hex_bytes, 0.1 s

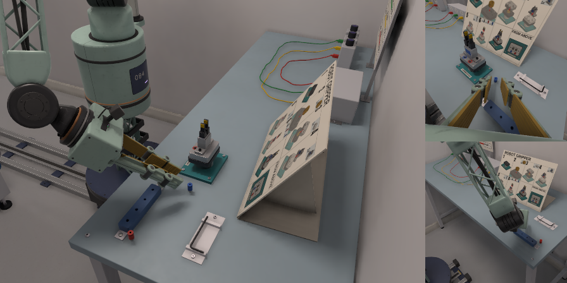R -91 558 581, 73 67 14, 19 0 -98, 30. Camera 629, 1 61 79, 100 -2 0

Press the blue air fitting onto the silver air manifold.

800800800800800800D4E
